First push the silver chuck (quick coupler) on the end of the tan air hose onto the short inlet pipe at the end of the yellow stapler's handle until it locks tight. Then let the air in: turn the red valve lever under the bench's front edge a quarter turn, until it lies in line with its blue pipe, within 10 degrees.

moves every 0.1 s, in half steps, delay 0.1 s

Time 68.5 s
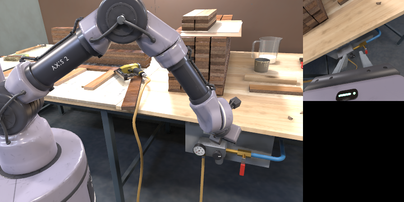C526 R559629423532569564581514444045e486516380

R536594489511494485500
R535594493510494483500
R535592493512494481500
R534592496511492477500
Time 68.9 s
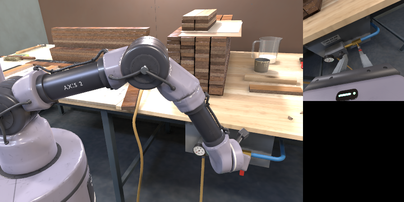C526 R568649421535560572586511450045e496540375

R530582497509494477500
R522562497506496482500
R512536499503500489500
R504516501500502494500
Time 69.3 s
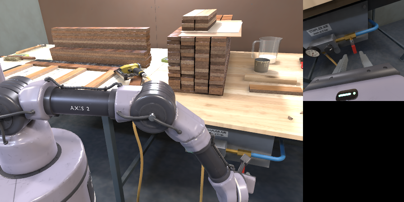C526 R573664420539551577589502454045e499565371

hold
hold
hold
hold
R510510516500496500497
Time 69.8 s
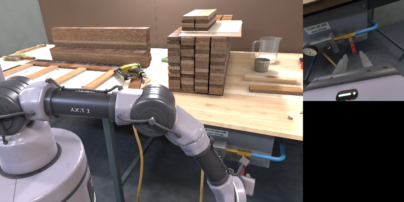C526 R574665420540550577589500454045e499567371

R518520531500494500494
R524526537500494500500
R524526539500496500500
R521522536500498500500
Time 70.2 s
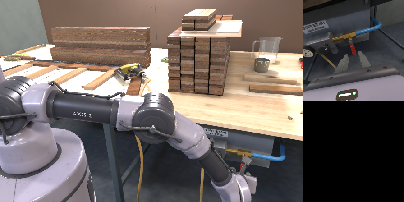C526 R577669425537550578590500457039e498576374

R516518529
R512516524
R511514520
R507508511
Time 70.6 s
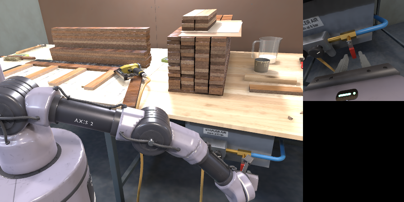C526 R580673432536550579591500459039e496586378

R503502503
hold
R500500500500500500461
R500500500
hold
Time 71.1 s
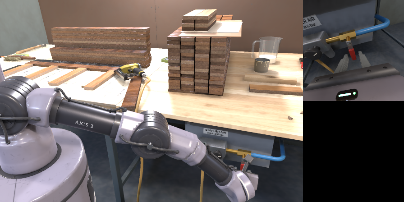C526 R581674433536550579591500458039e495589379

hold
hold
hold
hold
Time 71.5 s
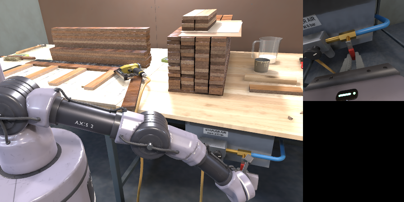C526 R581674433536550579591500458016e495589379

hold
R504500499498500492500
R509500496494500483500
R515498494489502472500
R519498493485502465500
R521496493484502463500
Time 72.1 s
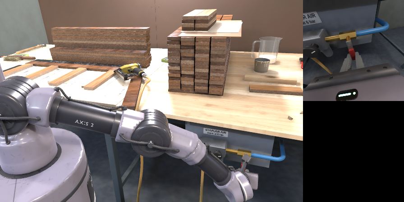C526 R583674433541549577591489459016e496587380

R519494493484502463500
R519492493484502463500
R519490493486502462500
R517490494486502462500
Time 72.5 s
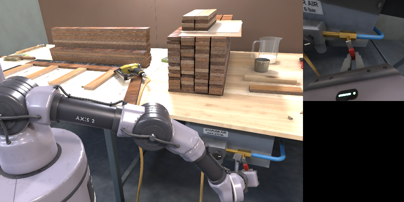C526 R587673431553545572584462462016e497583381

R517488494486502462500
R517486494486502462500
R515486494486502462500
R514484497486502462500
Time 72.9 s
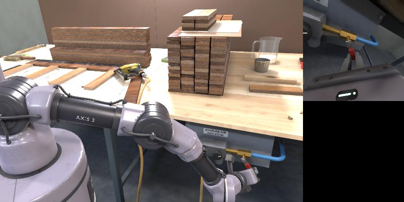C526 R590671430564537568571438467016e497583382

R514484497488502462500
R512482497488500462500
R510482498488500462500
R510480498488500460500
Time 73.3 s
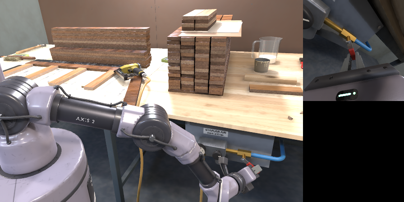C526 R593668428572527564552418475016e496586382

R508480498488500462500
R506480499488500462500
R504480501488500462500
R504478501488500460500
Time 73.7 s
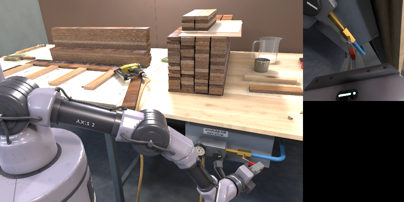C526 R595664428577514562529406485016e495590383

R502478501490500461500
R500482502492500467500
R499486502494500475500
R499492502498498484500
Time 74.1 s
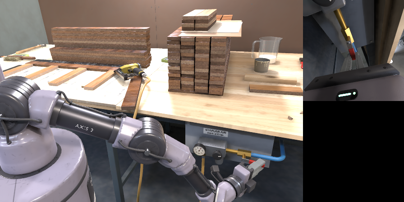C526 R596660427579501561506400494016e492597383

hold
hold
hold
R499500502501500496524
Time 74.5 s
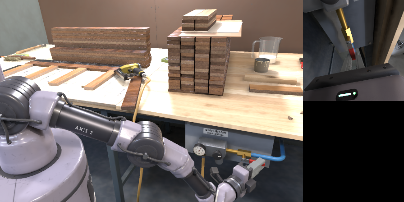C526 R596659427579498562501400496016e491599383

hold
hold
hold
hold
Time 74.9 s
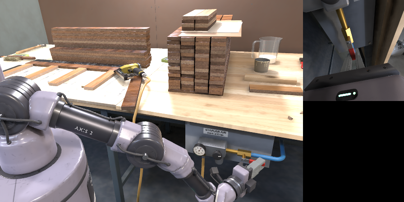C526 R596659427579497562500400496016e491599383

R500498500501500498500
R487500491
R469502477
R453500462500500500505
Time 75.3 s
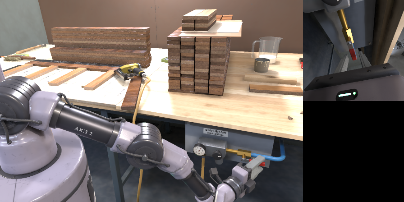C526 R595659427579496562499400495040e491599382

R441500453
R441500455
R452502465
R469502477
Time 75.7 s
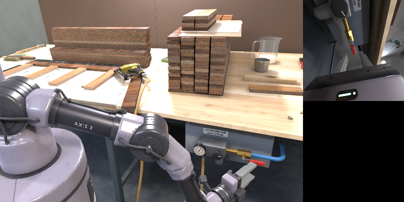C526 R583659418579497561500400496045e495589377

hold
hold
hold
hold
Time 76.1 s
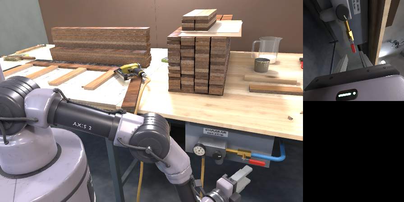C526 R579660415579496561499400495045e495588374

hold
hold
hold
hold
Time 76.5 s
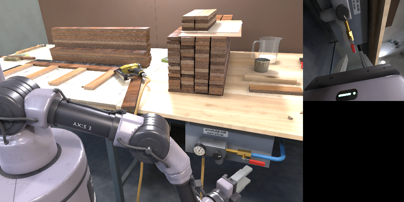C526 R579660415579496562499400495045e495588374

hold
hold
hold
hold
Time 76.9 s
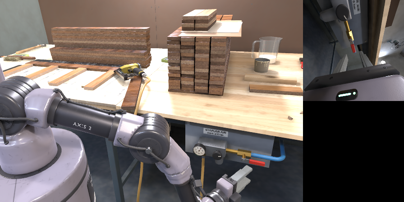C526 R579660415579496562499400495045e495588374

done
